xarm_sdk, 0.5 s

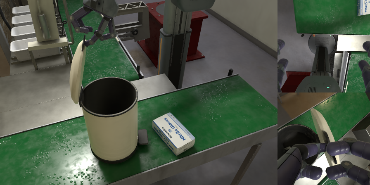R 583 -772 1453, 11 -49 -86, -56 -75 36, 0, tips 0 1 176, 22 13 130, -22 13 130, -22 -13 130. L 451 -22 1556, 0 0 -100, 0 -100 0, 151, tips 22 88 176, 22 -88 176, -22 -88 176, -22 88 176. Camera 1318 -864 1864, -69 27 -67, 36 93 0
right.set_servo_cartesian([582.5, -771.6, 1452.7, 157.7, -20.9, -28.1])
right.set_gripper_position(0)
right.move_thumb(0.0, 1.2, 175.7)
right.move_index(22.1, 13.4, 130.0)
right.move_middle(-22.1, 13.3, 129.7)
right.move_ring(-22.1, -13.3, 129.7)
left.set_servo_cartesian([451.4, -22.5, 1556.0, 179.9, 0.0, 0.0])
left.set_gripper_position(850)
left.move_thumb(22.1, 87.6, 175.9)
left.move_index(22.1, -87.6, 175.9)
left.move_middle(-22.1, -87.6, 175.9)
left.move_ring(-22.1, 87.7, 175.9)

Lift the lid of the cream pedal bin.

right.set_servo_cartesian([562.8, -840.7, 1462.3, 173.6, -17.5, -33.2])
right.move_thumb(0.0, 0.5, 175.6)
right.move_index(22.1, 13.3, 129.8)
right.move_middle(-22.1, 13.4, 129.6)
right.move_ring(-22.1, -13.4, 129.6)
left.set_servo_cartesian([452.2, -23.3, 1555.7, 180.0, 0.0, 0.0])
